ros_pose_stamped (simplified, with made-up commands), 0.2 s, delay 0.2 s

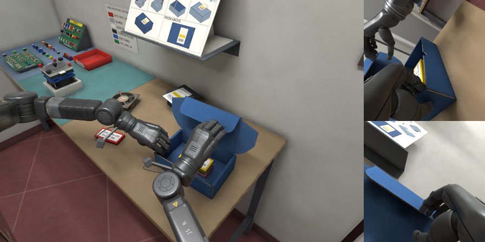R 591 -121 167, 89 7 -45, 45 3 89, 34, tips 15 22 124, 21 70 125, 4 72 125, -13 72 122, -27 74 109. L 512 32 53, 40 -20 -90, -10 96 -26, 5, tips 14 -36 124, 20 -55 126, 5 -58 125, -13 -62 121, -27 -54 110. Base. Camera 167 -395 643, 56 52 -64, 66 -75 -3
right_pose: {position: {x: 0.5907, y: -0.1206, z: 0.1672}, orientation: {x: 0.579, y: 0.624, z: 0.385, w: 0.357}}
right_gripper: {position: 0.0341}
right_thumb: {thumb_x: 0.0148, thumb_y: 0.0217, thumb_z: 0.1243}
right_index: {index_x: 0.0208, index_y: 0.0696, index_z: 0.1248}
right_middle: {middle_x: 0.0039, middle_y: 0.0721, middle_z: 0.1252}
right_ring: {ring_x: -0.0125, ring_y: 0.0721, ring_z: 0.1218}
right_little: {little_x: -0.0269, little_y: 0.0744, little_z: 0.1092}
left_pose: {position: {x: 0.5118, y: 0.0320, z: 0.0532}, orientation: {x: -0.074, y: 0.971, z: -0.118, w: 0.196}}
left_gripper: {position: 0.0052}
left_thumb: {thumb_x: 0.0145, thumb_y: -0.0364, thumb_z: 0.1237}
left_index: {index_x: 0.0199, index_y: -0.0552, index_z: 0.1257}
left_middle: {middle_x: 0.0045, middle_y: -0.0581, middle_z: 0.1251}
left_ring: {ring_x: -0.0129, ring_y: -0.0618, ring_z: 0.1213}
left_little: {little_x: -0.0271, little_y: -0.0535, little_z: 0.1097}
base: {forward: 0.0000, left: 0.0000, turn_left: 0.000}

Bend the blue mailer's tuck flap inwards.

right_pose: {position: {x: 0.5356, y: -0.1395, z: 0.1712}, orientation: {x: 0.597, y: 0.631, z: 0.380, w: 0.318}}
right_gripper: {position: 0.0393}
right_thumb: {thumb_x: 0.0148, thumb_y: 0.0197, thumb_z: 0.1243}
right_index: {index_x: 0.0208, index_y: 0.0743, index_z: 0.1257}
right_middle: {middle_x: 0.0039, middle_y: 0.0731, middle_z: 0.1251}
right_ring: {ring_x: -0.0125, ring_y: 0.0751, ring_z: 0.1218}
right_little: {little_x: -0.0279, little_y: 0.0774, little_z: 0.1092}
left_pose: {position: {x: 0.5120, y: 0.0322, z: 0.0531}, orientation: {x: -0.075, y: 0.971, z: -0.119, w: 0.196}}
left_gripper: {position: 0.0097}
left_thumb: {thumb_x: 0.0144, thumb_y: -0.0336, thumb_z: 0.1241}
left_index: {index_x: 0.0200, index_y: -0.0582, index_z: 0.1259}
left_middle: {middle_x: 0.0044, middle_y: -0.0606, middle_z: 0.1255}
left_ring: {ring_x: -0.0130, ring_y: -0.0645, ring_z: 0.1216}
left_little: {little_x: -0.0270, little_y: -0.0561, little_z: 0.1097}
